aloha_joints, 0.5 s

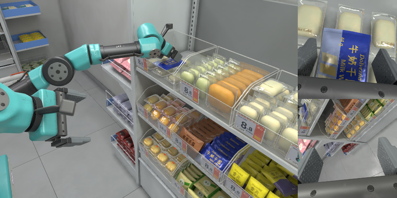R joints -20 -22 142 -68 21 -80, 407 -251 506, 81 15 -56, -26 -77 -58, 94. L joints -16 65 29 -41 47 -151, 963 138 396, 75 7 -66, 9 -100 0, 94. Camera 334 -679 839, 43 70 -57, 85 -52 0
[-0.272, 1.142, 0.500, -0.719, 0.814, -2.627, 1.00, -0.347, -0.377, 2.470, -1.181, 0.358, -1.389, 1.00]

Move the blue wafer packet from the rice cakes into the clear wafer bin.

[-0.255, 1.189, 0.484, -0.730, 0.778, -2.615, 1.00, -0.347, -0.377, 2.470, -1.180, 0.357, -1.390, 1.00]
